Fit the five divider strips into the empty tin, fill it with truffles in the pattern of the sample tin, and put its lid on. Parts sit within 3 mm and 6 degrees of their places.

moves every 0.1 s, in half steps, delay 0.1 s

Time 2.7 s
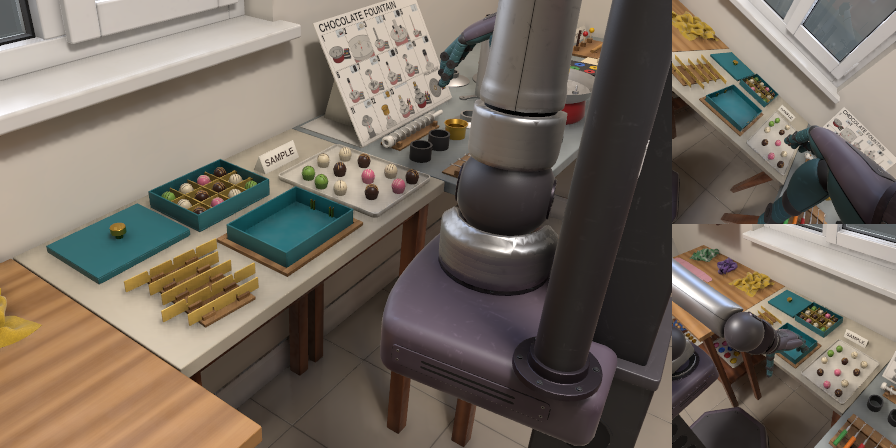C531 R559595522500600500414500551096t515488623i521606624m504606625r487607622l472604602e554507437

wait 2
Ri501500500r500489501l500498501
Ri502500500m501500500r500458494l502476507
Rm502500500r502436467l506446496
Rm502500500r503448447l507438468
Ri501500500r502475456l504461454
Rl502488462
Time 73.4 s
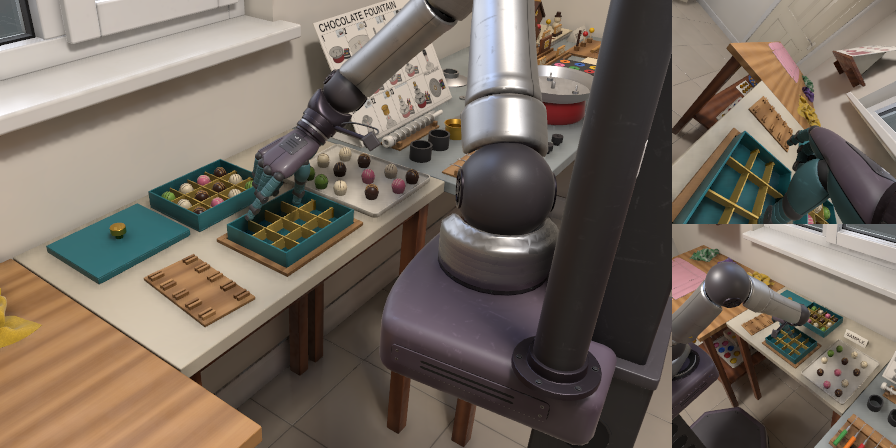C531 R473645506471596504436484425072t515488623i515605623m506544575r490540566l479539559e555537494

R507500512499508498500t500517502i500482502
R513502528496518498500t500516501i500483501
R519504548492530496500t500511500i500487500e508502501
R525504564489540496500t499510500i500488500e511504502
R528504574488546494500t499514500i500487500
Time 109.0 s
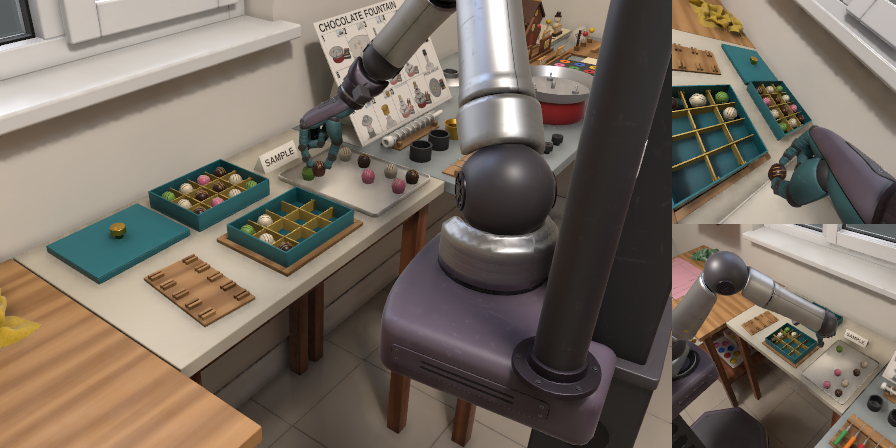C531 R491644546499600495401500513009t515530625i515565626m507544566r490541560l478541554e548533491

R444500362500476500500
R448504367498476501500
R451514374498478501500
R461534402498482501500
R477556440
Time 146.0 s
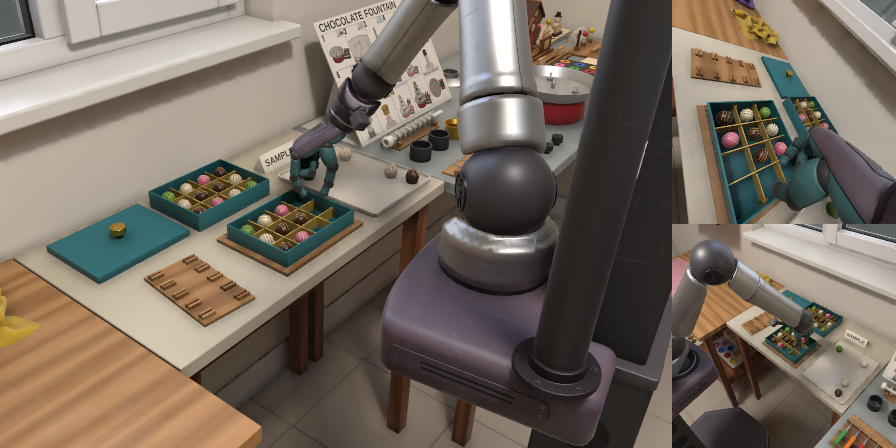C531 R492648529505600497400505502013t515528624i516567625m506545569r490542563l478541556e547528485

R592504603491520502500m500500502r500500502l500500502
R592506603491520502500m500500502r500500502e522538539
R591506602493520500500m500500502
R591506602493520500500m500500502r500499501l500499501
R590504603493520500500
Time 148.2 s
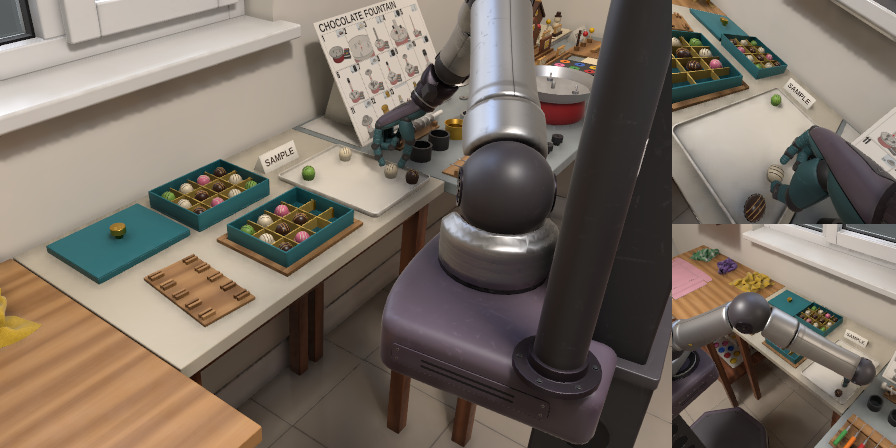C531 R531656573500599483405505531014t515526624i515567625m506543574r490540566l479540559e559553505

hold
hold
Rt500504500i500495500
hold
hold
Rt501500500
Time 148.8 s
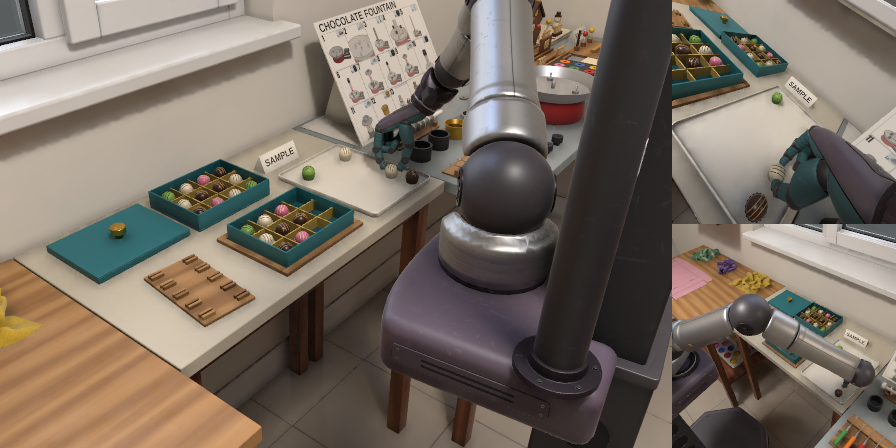C531 R531657573500599484405505531011t515528624i515565626m506543574r490540566l479540559e560554505

Rt501504499i501495498m500500498r500500498l500500499
Rm500500497r500500497l500500498
Rt500506499i501495499m500500497l500500497
Rm500500497r500500497
R500494497m500500497r500500497l501501498
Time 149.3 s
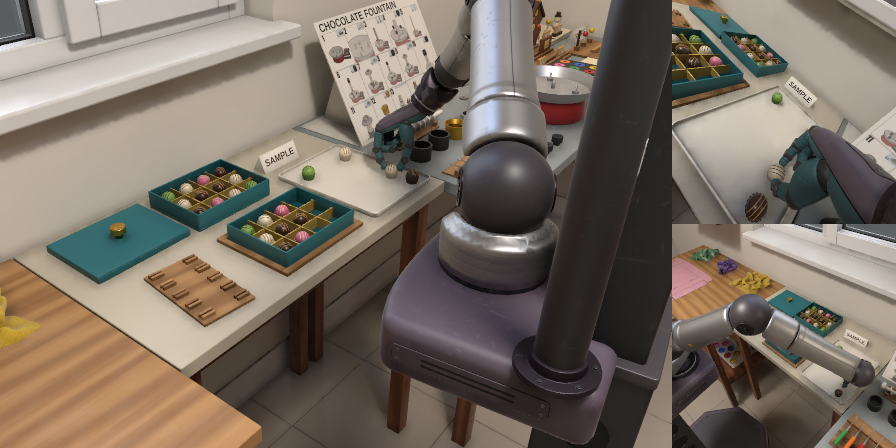C531 R531657573500599484405505531010t515529624i516563625m506543571r490540563l478540557e560554505

R500492497m500500497l501501498
R500486497t500506499i500495499m500500497r500501498l500501498
R499480498i500494499r500501498
R500466497
R499448496
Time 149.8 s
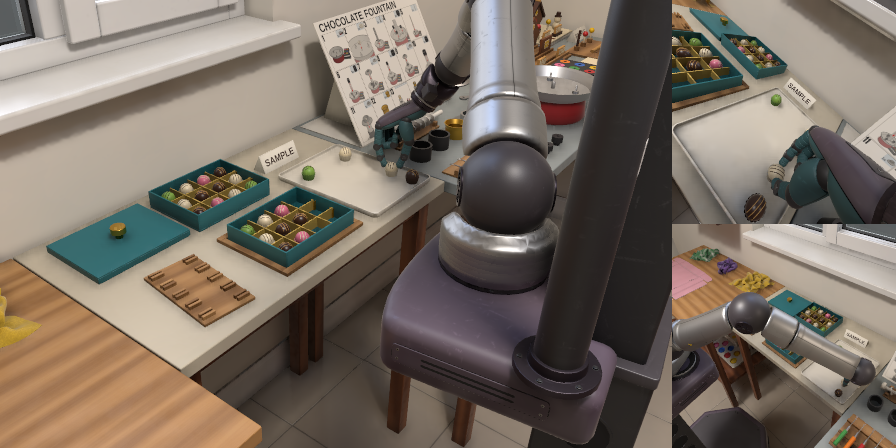C531 R531655573500599484405505531009t515530624i515563626m507544567r490541560l478541554e559553505

R489438478500496500500
R468438447500488500500
R447454412500482500500
R430474387500476500500t501507498i501494498
R425490376500474500500e471438452
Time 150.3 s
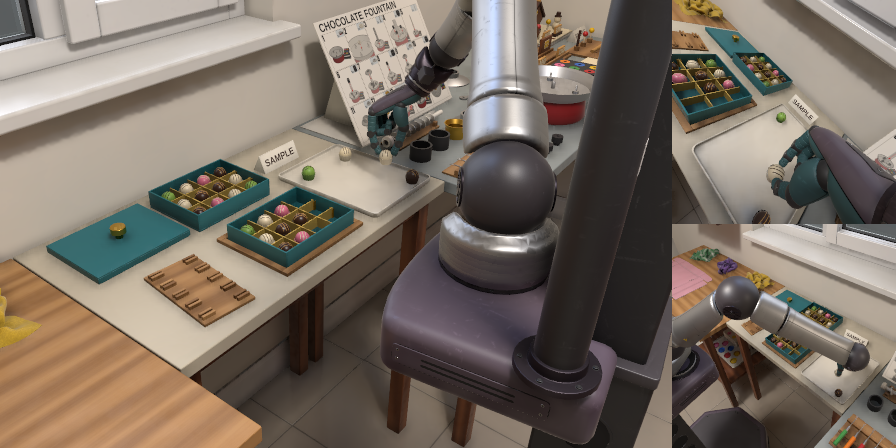C531 R525644565501599484403505525008t515530624i515562626m507544567r490541559l478541554e558543499

R420498373500474500500
R418500371500474500500
R420500370500474500500
R422500369500474500500
R420500370500474500500
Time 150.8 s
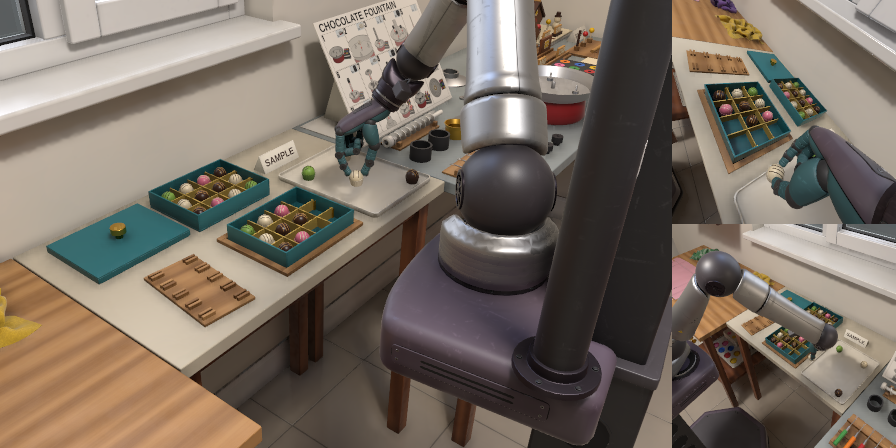C531 R509644539504599485400505507007t515531624i515562625m507544567r490541559l478541554e552531489

R422506373498474501500
R426514381498474501500
R442532403498480501500
R464554439500488500500
R484564472
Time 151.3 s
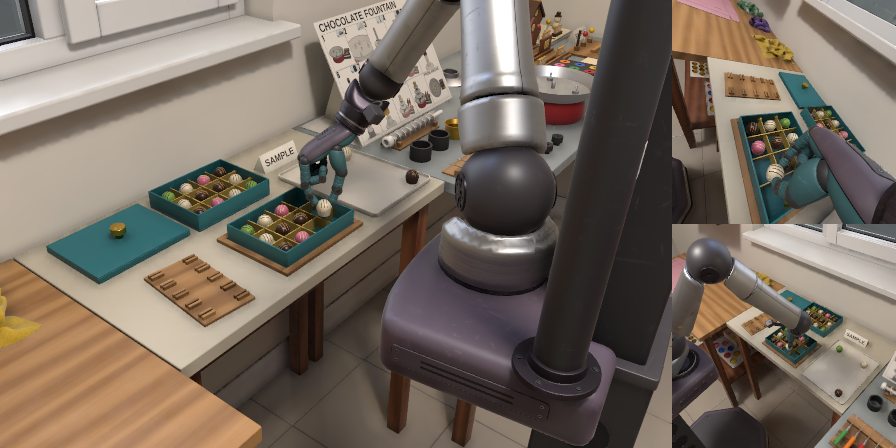C531 R494648515507599485401505490007t515531624i515562625m507544567r490541559l478541554e547526484

R497556492500498500500
R500536497t500501500i500498500m500501500
Rt499498502i500501502m500500508r500499507l501498506
R502506499t499499502i500500502
Rt500497501i500503501
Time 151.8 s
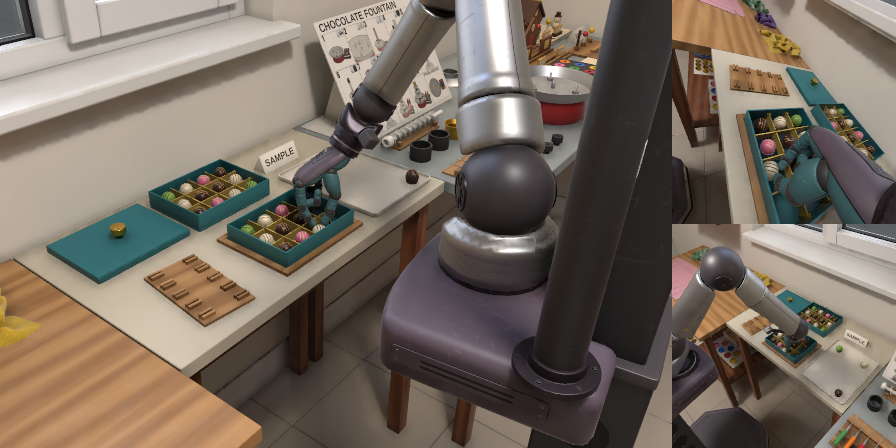C531 R493656513507599485401505488000t515535624i516557625m507543571r490540563l479539557e546532489

Rt500504499i500496498m499500500r500501500l500501500
R502498499i501495498m500500498r500500498l500500498
R502488499t500501500i500499500m499500500r500500501l500500501
R500472497t501502499i501497499m500500499r500500499l500500499
R500466497500506500500m500500498r500500498l500501498
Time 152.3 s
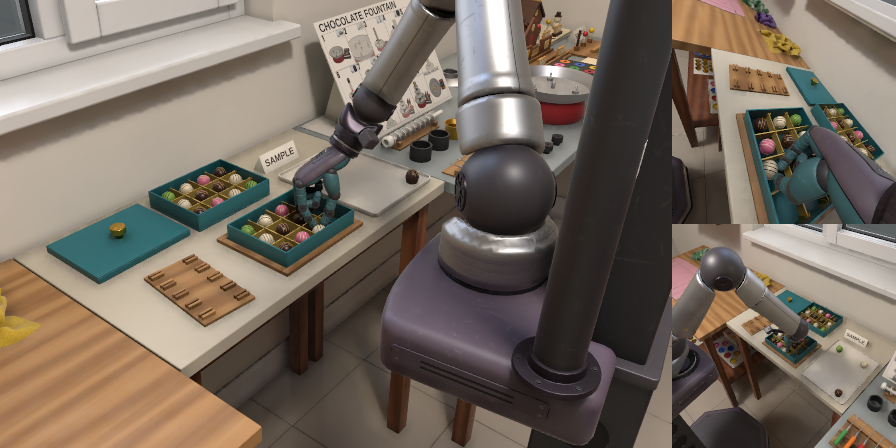C531 R493656514507599485401505488000t515537624i516557625m506543573r490540565l479539559e546532489

R500468497502516499500t500502499i500497499m500500497l501500497
R502478496503528500500t500502500i500498500m500500497r500500497l500500498
R504488495504538499500t500496501i499505501m500500503r500500503l500499503
R504494495504544499500t500500501i500501500m500500502r500500502l500500502
R504498495506548498500t500497501i500503501m500500504r500500503l500500503
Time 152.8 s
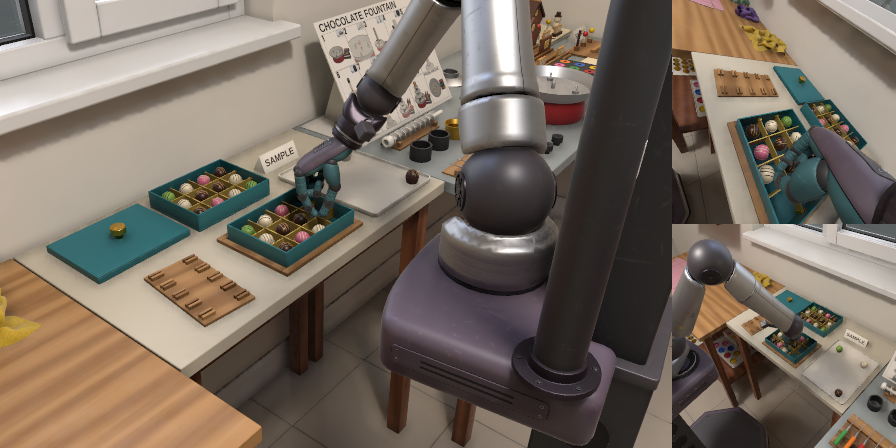C531 R493651513505599486400506504000t516537623i516555624m506543572r490540564l478539558e548527484

R502498496506548498500t500503499i500497499m500500499r499500500l501500500
R504498495506548498500t500503499i500497499m500500497r500500497l501501498
R504498495506548498500t499499501i499502501m500500501r500500501l500500501
R504498495506548498500m500500502l500500501
R504500495505548496500r500500502
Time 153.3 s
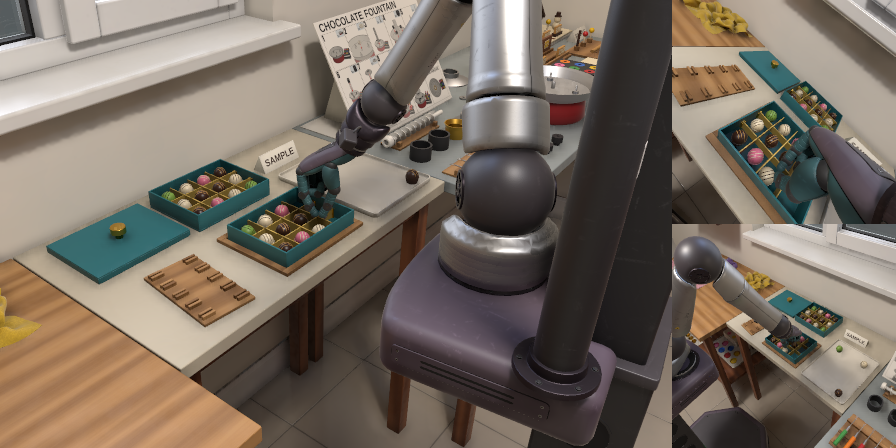C531 R493651513502599489408506538000t515538624i516556625m506543573r490540564l479539559e552523480

R504502495503546498500t500499500r500500501
R504502492503546498500
R504498495504546499500e619566546
R503494498506548498500
R502494499506548498500e554550532
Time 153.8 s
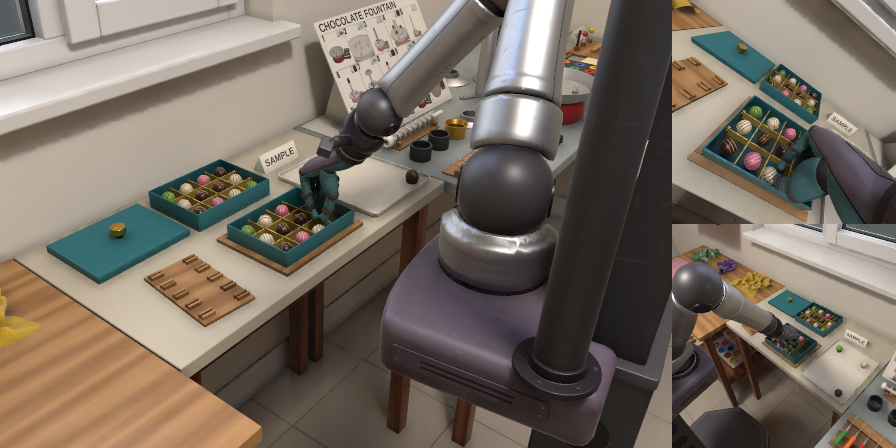C531 R493652511500600491426506566000t515536624i516558626m506544574r490540566l479539559e568529484

R499496496506548498500
R501498494506548498500
R501498494506548498500
R502498496506548498500e474514522
R501500494506548498500
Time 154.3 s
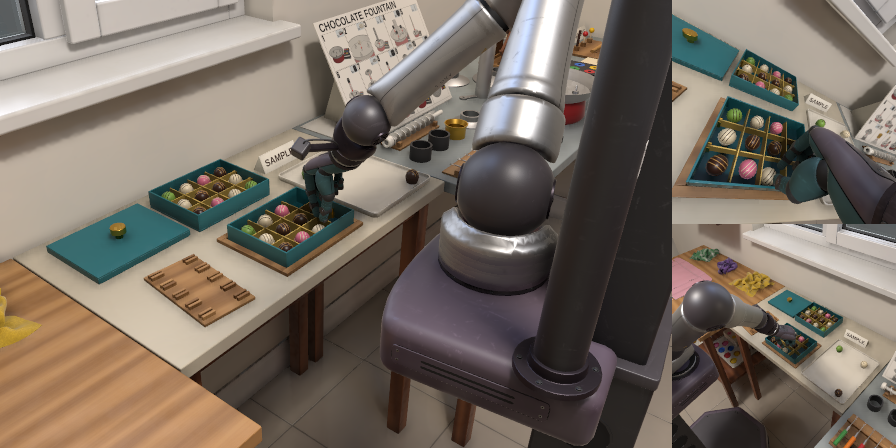C531 R493651511499600495453504588000t515536624i516558626m506544574r490540566l479539559e574537490

R502500493506548498500
R501498494506546498500
R501498494505546496500
R502500496505540496500e458510517
R502500496503532498500
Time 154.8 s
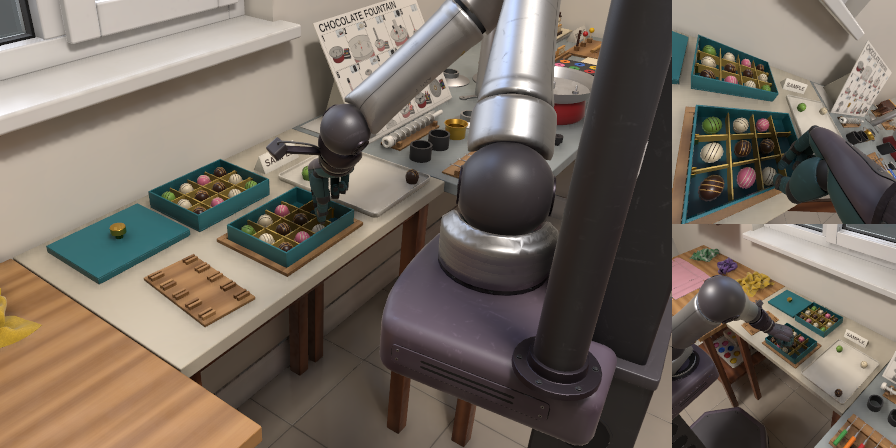C531 R494651511499600499485501599000t515536624i516558626m506544574r490540566l479539559e566538494

R502500496502522499500
R500498497
hold
hold
R500508500
R500518500
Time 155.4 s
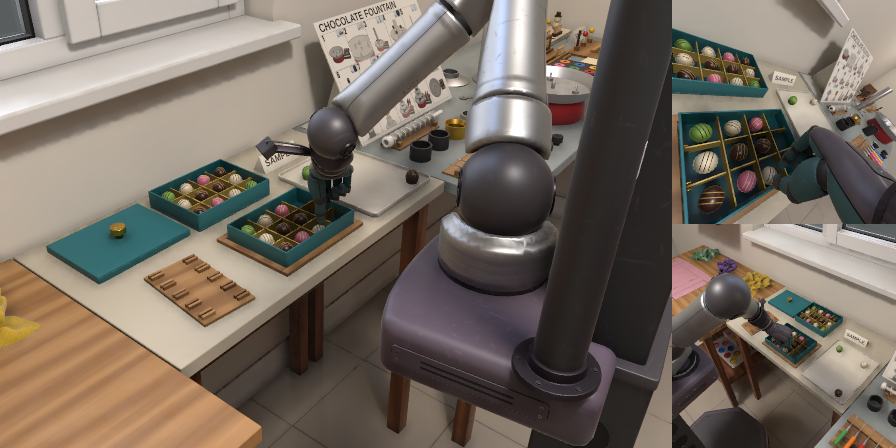C531 R494651510500600500497500600000t515536624i516558626m506544574r490540566l479539559e561540496

R500522500
R500518500
R500510500
hold
R502502499502500499500
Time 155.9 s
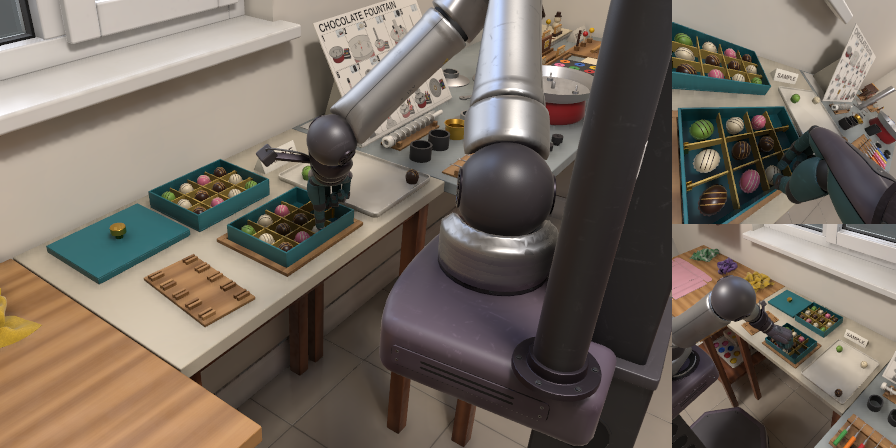C531 R493654511500600500497500600000t515536624i516558626m506544574r490540566l479539559e560542498

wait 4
Rt500499501
hold
R501498502
R500498503
R499500506
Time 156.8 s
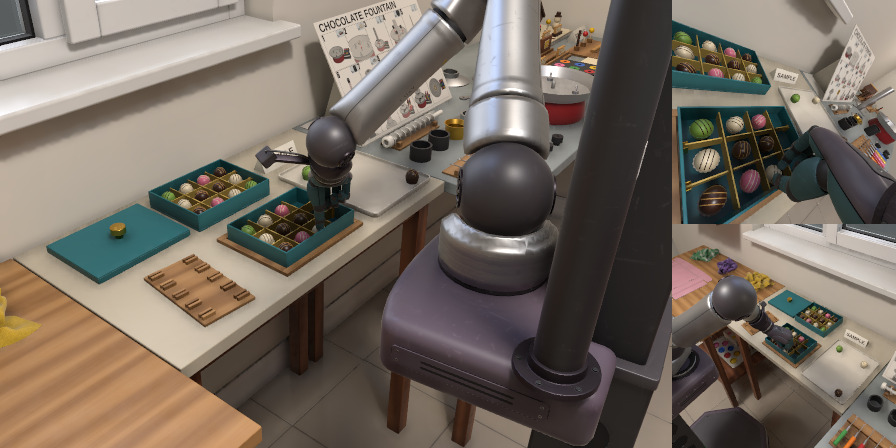C531 R493655511501600500497500600000t515536625i516558626m506544574r490540566l479539559e559543498

R499500506
R502500506
R502498506t500500499
R502498506
R501500504
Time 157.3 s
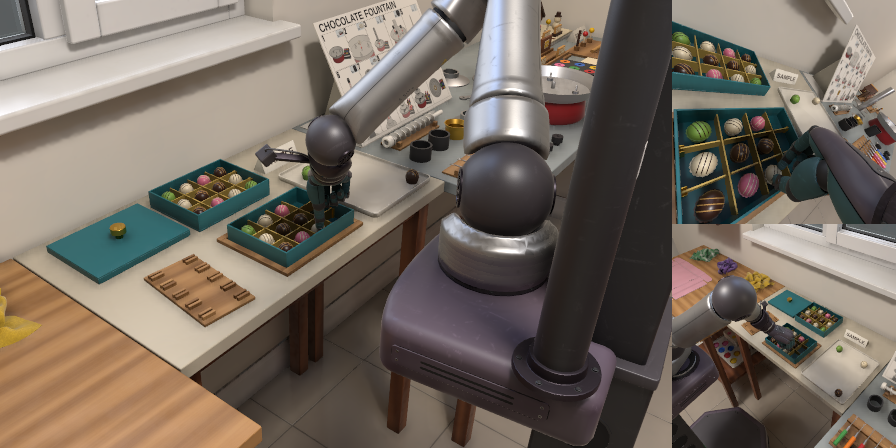C531 R493655512500600500497500600001t515535625i516558626m506544574r490540566l479539559e560543498

R501500504
R501500504
Rt500501500
hold
hold
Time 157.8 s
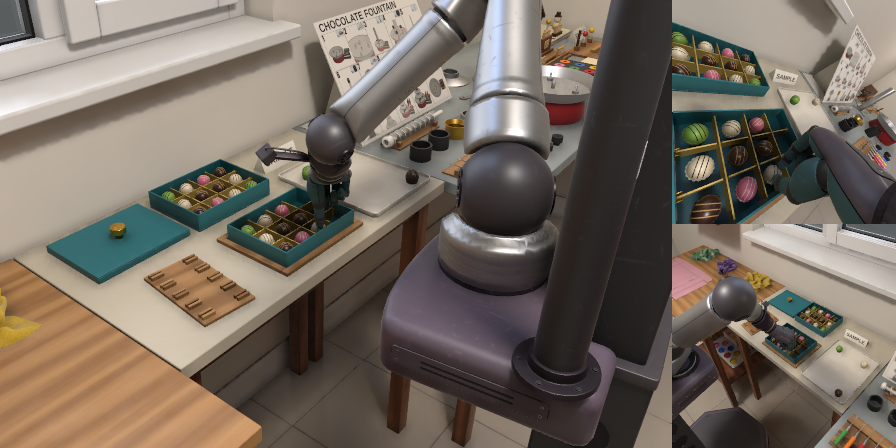C531 R493655513501600500497500600001t515535624i516558626m506544574r490540566l479539559e560543498

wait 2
R502476499t499489501i499510500
R505456504500496500500t499487500e524468472
R522450523502484499500t500490500e554460459
R542464543502470499500t501497500
R561482564503460498500
